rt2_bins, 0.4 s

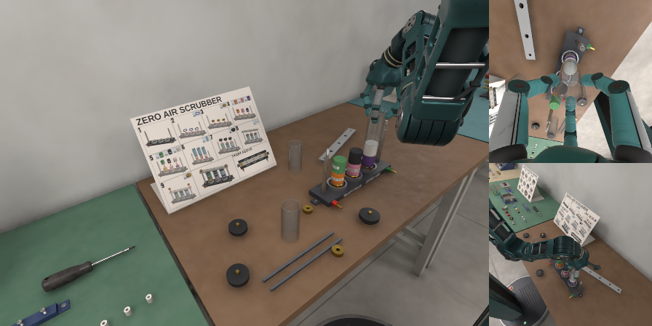R 344 -286 1011, 0 0 -100, -99 15 0, 42, tips 0 -30 152, 25 14 152, -25 15 153. Base. Camera -55 435 1336, 72 -44 -53, -56 -83 -8

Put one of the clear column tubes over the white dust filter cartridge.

0 128 128 89 128 128 128 208 128 128 128 128 128 128 128 128 128 128 128 128
